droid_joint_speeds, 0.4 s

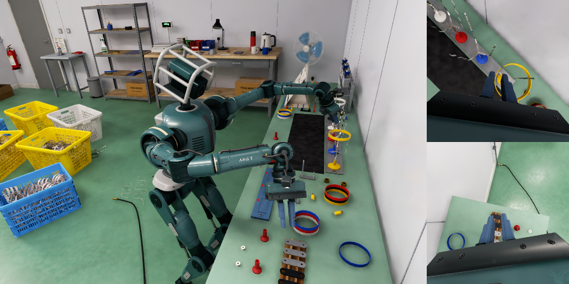R joints 107 30 -97 67 73 -96 83, 630 -286 274, 30 -40 -87, -77 -64 2, 15. L joints 113 62 -105 74 72 -85 59, 560 538 262, 30 40 -87, 76 -65 -3, 15. Torso joints 361. Base. Camera 829 -896 887, -52 71 -47, 82 57 -6

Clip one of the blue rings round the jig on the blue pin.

[0.00, 0.00, 0.00, 0.00, 0.00, 0.00, 0.00, 0.86, 0.04, -0.03, 0.04, -0.05, 0.01, -0.06, -0.05, 0.86, 0.000, 0.000, 0.000, 0.000]
